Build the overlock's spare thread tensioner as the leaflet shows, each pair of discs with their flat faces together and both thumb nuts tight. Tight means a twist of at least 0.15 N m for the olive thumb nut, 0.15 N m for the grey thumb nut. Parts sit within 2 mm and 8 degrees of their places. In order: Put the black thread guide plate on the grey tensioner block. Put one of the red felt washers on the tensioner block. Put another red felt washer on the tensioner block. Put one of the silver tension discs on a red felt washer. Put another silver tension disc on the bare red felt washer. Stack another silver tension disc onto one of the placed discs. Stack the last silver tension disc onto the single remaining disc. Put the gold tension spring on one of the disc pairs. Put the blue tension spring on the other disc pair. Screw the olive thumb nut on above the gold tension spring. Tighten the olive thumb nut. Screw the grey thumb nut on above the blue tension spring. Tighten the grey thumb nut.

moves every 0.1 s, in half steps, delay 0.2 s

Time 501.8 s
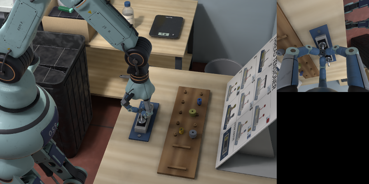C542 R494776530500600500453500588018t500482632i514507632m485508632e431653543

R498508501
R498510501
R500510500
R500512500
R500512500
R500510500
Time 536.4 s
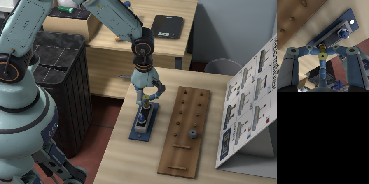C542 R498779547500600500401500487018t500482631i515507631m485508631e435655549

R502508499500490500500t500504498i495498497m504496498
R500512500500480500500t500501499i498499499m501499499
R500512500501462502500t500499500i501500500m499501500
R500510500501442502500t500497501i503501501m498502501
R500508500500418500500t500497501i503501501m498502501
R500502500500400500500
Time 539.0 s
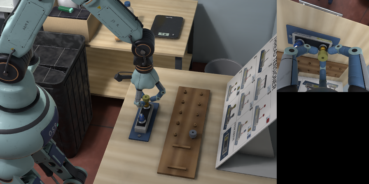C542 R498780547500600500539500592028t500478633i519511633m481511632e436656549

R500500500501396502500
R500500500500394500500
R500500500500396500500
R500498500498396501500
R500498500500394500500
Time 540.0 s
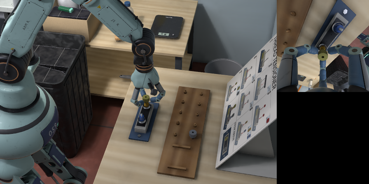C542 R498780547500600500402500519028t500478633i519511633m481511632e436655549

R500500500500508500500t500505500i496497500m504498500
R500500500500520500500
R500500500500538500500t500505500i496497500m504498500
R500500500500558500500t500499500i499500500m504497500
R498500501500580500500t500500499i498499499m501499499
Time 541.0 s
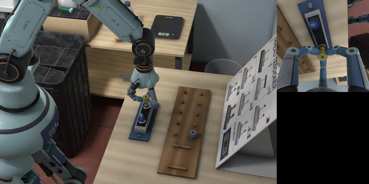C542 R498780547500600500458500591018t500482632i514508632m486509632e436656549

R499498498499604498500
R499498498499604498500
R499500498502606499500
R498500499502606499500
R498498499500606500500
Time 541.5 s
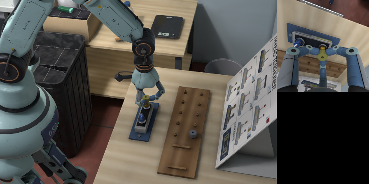C542 R498780547500600500554500584018t500482632i514508631m486509632e436655549

R498500501500608500500
R498500501500608500500
R498498499499606498500
R498500501499604498500
R498500501502606499500i494494496m506493495
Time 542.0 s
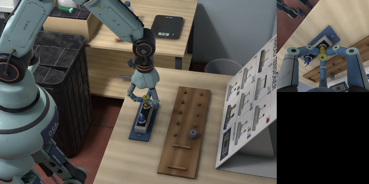C542 R498780547500600500600500498018t500482632i514509631m486509632e436656549

R498498501502608499500
R498498501500608500500
R498500501499604498500
R499500502499606498500
R499498502500606500500
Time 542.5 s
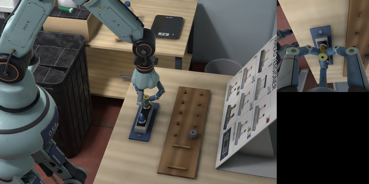C542 R498780547500600500552500415018t500482632i514508632m486509632e436656549

R499500502500606500500
R499500502500604500500
R499498502499606498500
R501500502499606498500
R501500502500604500500
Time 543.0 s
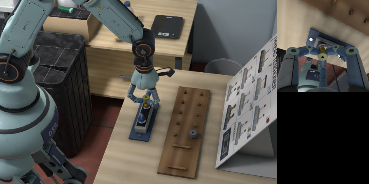C542 R498780547500600500455500411018t500482632i515508632m486509632e436656549

R501500502500606500500m506492495
R501500502500598500500
R501498502500562500500
hold
hold
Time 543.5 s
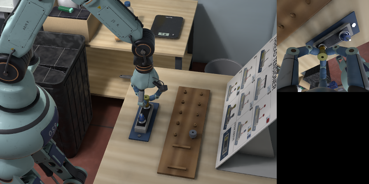C542 R498780547500600500401500483018t500482632i515508632m486509632e436656549

R502500501500500500500
hold
Rt500505497i495496497m504494496
R502500501500492500500t500502499i498499499m501498499
R502500499500480500500t500499500i501500500m499500500
R500500500500462500500t500497500i503501500m497501500
R501500502500442500500t500496500i504501500m497502500
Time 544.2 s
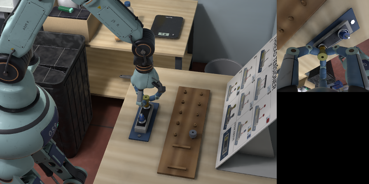C542 R498780547500600500401500485018t500482632i515508632m486509632e436656549

R501500502500420500500
R500500500500402500500
R500500500500396500500i501501500m499501500
R500500500500396500500m499500500
R500500500500394500500m499500500
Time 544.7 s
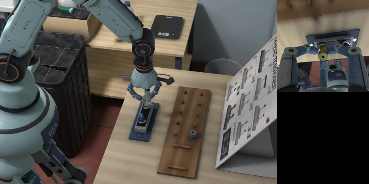C542 R498780547500600500429500429027t500478632i519510632m482511632e436656549

R500500500500394500500m499500500
R500500500500396500500
R500500500498396501500
R500500500499394502500
R500500500501394502500
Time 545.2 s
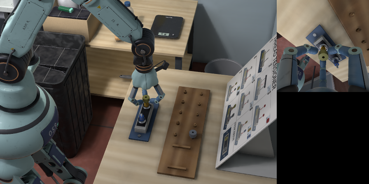C542 R498780547500600500521500402028t500477632i519511632m481511632e436655549

R500500500500394500500
R499498498500396500500
R500500500501396502500
R500500500501396502500
R500500500500396500500
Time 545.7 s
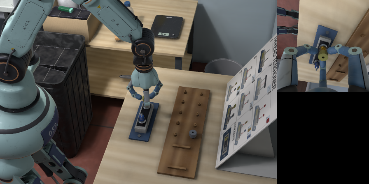C542 R498780547500600500594500466028t500477632i519511632m481511632e436655549

R500500500500394500500
R500500500500394500500
R502500499498394501500
R500500500498396501500
R500500500501396502500
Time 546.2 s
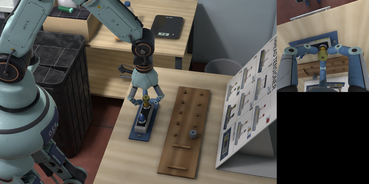C542 R498780547500600500579500562028t500477632i519511632m481511632e436655549

R500500500501394502500
R500500500500394500500
R500500500500396500500
R500500500500396500500
R500500500500394500500
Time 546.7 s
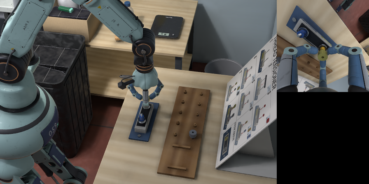C542 R498780547500600500490500600028t500477632i519511632m481511632e436656549

R500500500500394500500
R500500500500396500500
R500500500500404500500
R500498500500440500500
R500498500500478500500
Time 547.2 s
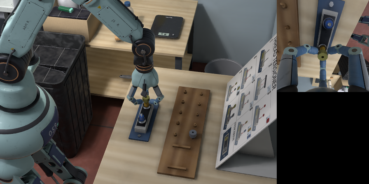C542 R498780547500600500411500545028t500477632i519511632m481511632e436656549

R500500500
hold
R500500500500502500500t500505500i496498500m504498500
R500500500500508500500
R500500500500518500500i496498500m504498500
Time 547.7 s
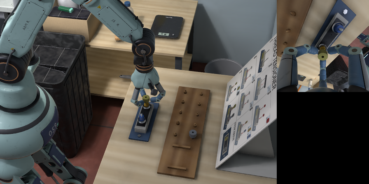C542 R498780547500600500402500520028t500478632i519511632m481511632e436656549

R500500500500538500500t500499500i496498500m504497500
R498500501500558500500t500499500i499500500m500499500
R500500500500580500500t500502499i496499498m503498498
R500502500500598500500t500505497i493497495m506496495
R502502499500606500500t500507496i491495494m508494494
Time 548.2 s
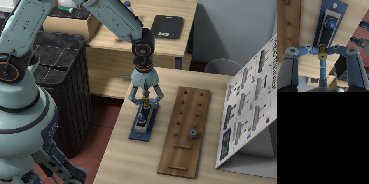C542 R498780547500600500415500553021t500480633i516508633m485509633e436655549

R502500499500606500500
R500498500499604498500i492496495
R500498500499606498500
R500500500500608500500
R499500498500606500500t500505497
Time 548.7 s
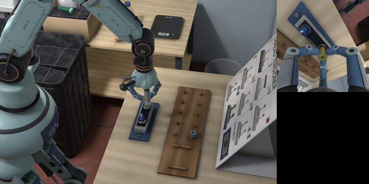C542 R498780547501600500498500600018t500482632i514508632m486509632e436655549

R499498498500606500500
R499498498502604499500
R499500498502604499500
R498500499500606500500
R498498499500606500500
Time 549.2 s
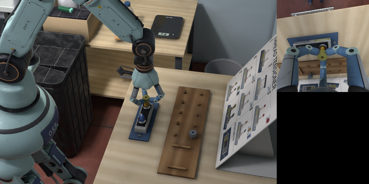C542 R498780547500600500583500555018t500482631i514508632m486510632e436656549

R498498499500604500500
R498500499499604498500
R498500501499606498500
R498498501502608499500
R498498501502608499500
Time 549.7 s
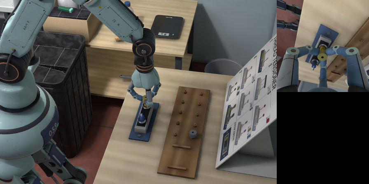C542 R498780547500600500592500460018t500482631i514508632m486510632e436656549

R496500501500606500500
R496500501500604500500
R498498501500606500500
R499498502499606498500
R499500502499604498500
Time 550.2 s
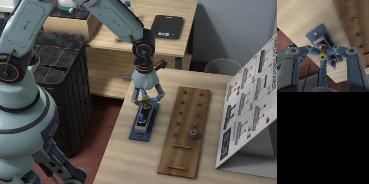C542 R498780547500600500514500401018t500482631i515508632m486510632e436656549

R499498502500606500500
R499498502500608500500
R499500502500604500500
R501498502499604498500m506493495
R501498502499598498500
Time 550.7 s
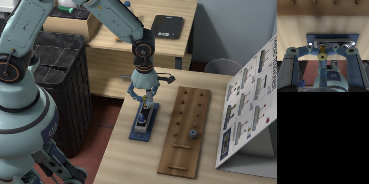C542 R498780547500600500424500436018t500482631i515508632m487510632e436656549

R501498502500562500500
R501498502500522500500
hold
hold
R501500502500492500500t500504498i494497497m504495497
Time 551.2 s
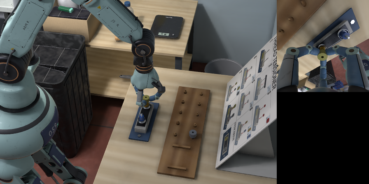C542 R498780547500600500401500488018t500482631i515508632m486509632e436656549

R501500502500480500500t500501499i498499499m502498499
R501498502500462500500t500499500i501500500m499501500
R501500502500440500500t500497500i503501500m498502500
R501500502498418501500t500497500i503501500m497502500
R500500500498404501500
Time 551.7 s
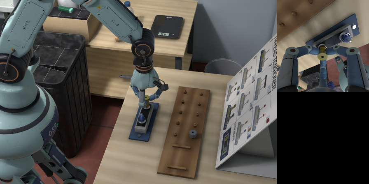C542 R498780547500600500406500467021t500481632i516509632m485510632e436655549

R500500500501396502500
R500500500501396502500i501501500m498500500
R500500500500396500500
R500500500500396500500
R500500500500394500500t500500501
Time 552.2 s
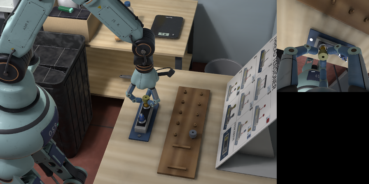C542 R498780547500600500471500404027t500478632i519510632m482511632e436656549

R500500500501396502500m499500501
R500500500501394502500
R502500499500396500500
R500500500500396500500
R500500500500392500500
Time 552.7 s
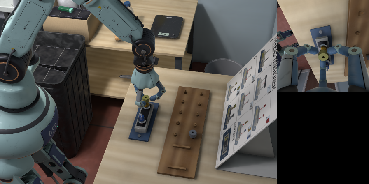C542 R498780547500600500565500424028t500478633i519511632m481511633e436656549

R500500500500394500500
R500500500501394502500
R500500500499396502500
R500500500500396500500
R500500500500394500500
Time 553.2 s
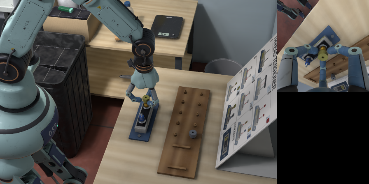C542 R498780547500600500599500516028t500478633i519511632m481511633e436656549

R500500500500396500500
R500500500500394500500
R500500500498394501500
R500500500498394501500
R500500500501394502500
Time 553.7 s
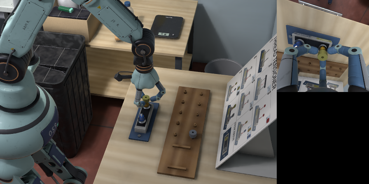C542 R498780547500600500540500592028t500478633i519511632m481511633e436656549

R500500500501392502500
R500500500500394500500
R500500500500396500500
R500500500500396500500
R500500500500394500500
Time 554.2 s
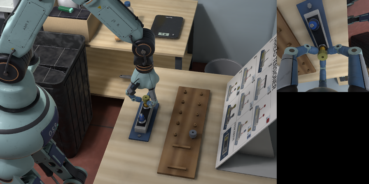C542 R498780547500600500443500582028t500478633i519511632m481511633e436656549

R500500500500402500500
R500500500500442500500
R500500500500480500500
hold
R500500500500500500500
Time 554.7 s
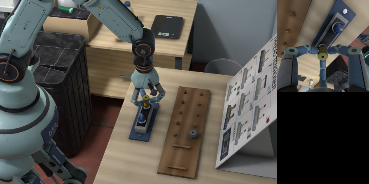C542 R498780547500600500402500520028t500478633i519511632m481511633e436656549

Rt500505500i496498500m505497500
R500500500500508500500
R500500500500518500500t500505500i496498500m505497500
R500500500500538500500t500500499i499500500
R500500500500558500500t500502498i496498498m503498497
R498500501500580500500t500505496i493496495m506496494
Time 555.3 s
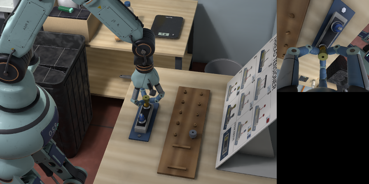C542 R498780547500600500404500529020t500482633i516509633m485509633e436656549

R500500500500598500500t500507496i490495493m508495493
R500500500499604498500i491496494
R500498500499604498500i492497495m508495495
R500498500500606500500
R500498500500604500500
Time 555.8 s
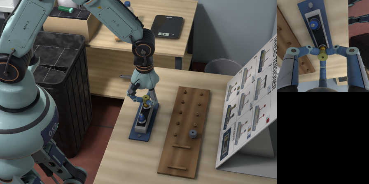C542 R498780547500600500458500591018t500482632i515508632m486508632e436656549

R498498501500606500500
R498498501500606500500
R500498500500604500500
R500498500499604498500
R498498501499606498500
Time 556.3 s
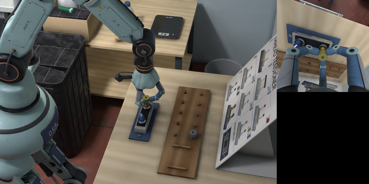C542 R498780547500600500555500584018t500482632i515508632m486509632e436656549

R498498501502606499500
R498498501502604499500
R498498501499606498500
R500498500499606498500
R500498500500604500500
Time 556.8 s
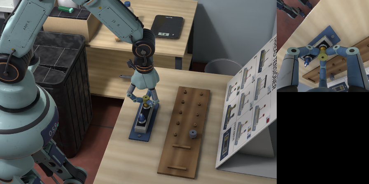C542 R498780547500600500600500499018t500483632i515508632m486509632e436656549

R498498501500604500500
R498498501499606498500
R500498500499608498500
R500498500502606499500
R500498500502606499500
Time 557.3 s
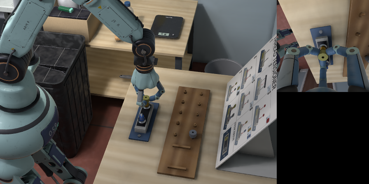C542 R498780547500600500553500415018t500483632i515508632m486509632e436656549

R500498500499606498500t500505497i491497495m507493494
R498498501499606498500
R498498501500604500500
R500498500500606500500
R500498500500604500500
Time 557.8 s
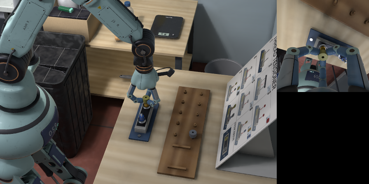C542 R498780547500600500456500410018t500482632i515508632m486508632e436656549

R498498501500606500500
R498498501500598500500
R500498500499562498500
R500498500500522500500
Rt500504498i494497496m506496496
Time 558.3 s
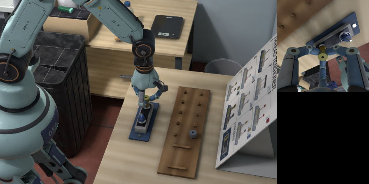C542 R498781547500600500402500482018t500482632i515508632m485508632e436656549

Rt500503498i495498497m505496497
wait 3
R501498502
hold
hold
R498498501500492500500t500503498i495498497m504497497
R498498501498482501500t500501499i498499499m502499499
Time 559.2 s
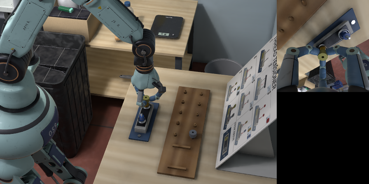C542 R498780547500600501401500486019t500482632i515509632m485508632e436656549

R500498500498464501500t500499500i501501500m499501500
R500498500500442500500t500497500i503502500m497502500
R500498500500420500500t500496500i503502500m497502500
R500500500500404500500t500497500
R500500500500398500500t500499500m498502500
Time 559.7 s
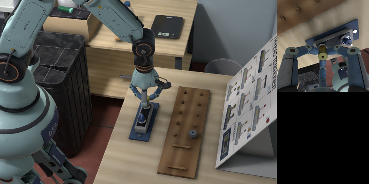C542 R498780547500600500412500453024t500479632i517510632m483509633e436656549

R500500500500400500500i501500500
R500500500500398500500
R500500500501398502500
R500500500501398502500
R500500500500398500500
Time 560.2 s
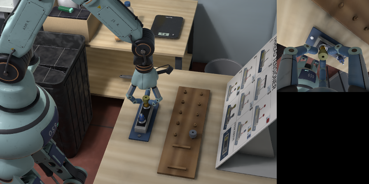C542 R498780547500600500489500401028t500477632i519511632m481511633e436656549

R500500500500398500500
R500500500500398500500
R500500500501398502500
R500500500501398502500
R500500500500398500500
